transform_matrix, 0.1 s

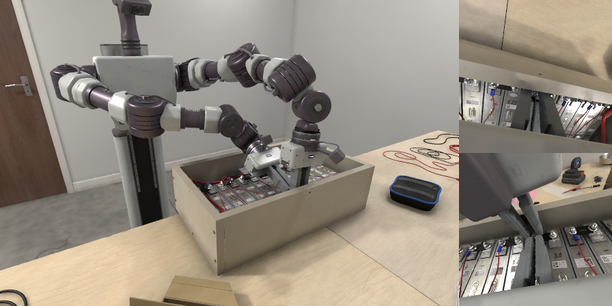R 671 234 108, 90 5 -44, 6 -100 0, 4. L 688 237 104, 6 -12 -99, 2 -99 12, 15. Camera 1075 -174 443, -81 46 -38, 49 87 -1
right matrix: 0.436 0.060 0.898 0.671 0.027 -0.998 0.054 0.234 0.900 0.000 -0.437 0.108; gripper: 0.004
left matrix: 0.998 0.018 0.062 0.688 0.025 -0.992 -0.122 0.237 0.059 0.123 -0.991 0.104; gripper: 0.015

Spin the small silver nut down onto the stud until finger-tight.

right matrix: 0.438 0.057 0.897 0.671 0.028 -0.998 0.049 0.234 0.899 0.004 -0.439 0.107; gripper: 0.000
left matrix: 0.998 0.021 0.063 0.679 0.029 -0.992 -0.119 0.235 0.060 0.121 -0.991 0.104; gripper: 0.014
